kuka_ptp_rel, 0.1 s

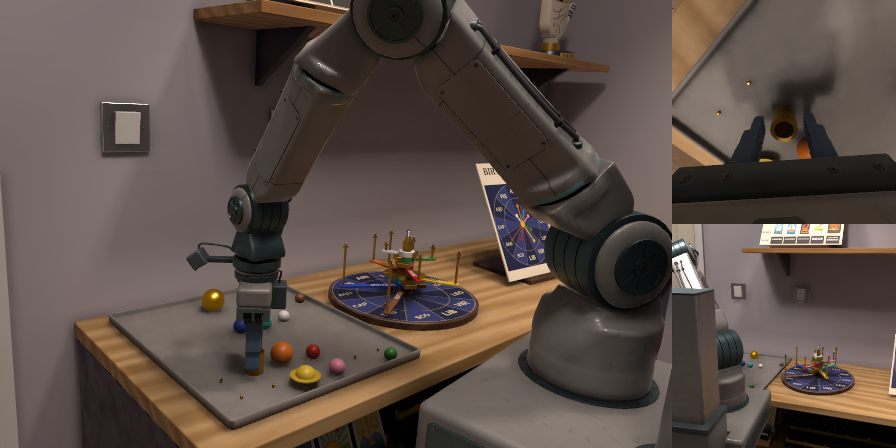R joints -53 42 -36 115 41 37 124, 475 195 33, -1 1 -100, 72 -70 -1, 43. Torso joints 507. Base. Camera -127 722 423, 64 -74 -22, -75 -66 6

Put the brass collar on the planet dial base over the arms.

PTP_REL {A1 -0.01, A2 0.06, A3 0.01, A4 -0.05, A5 0.01, A6 0.01, A7 0.02}
GRIP(3.0)
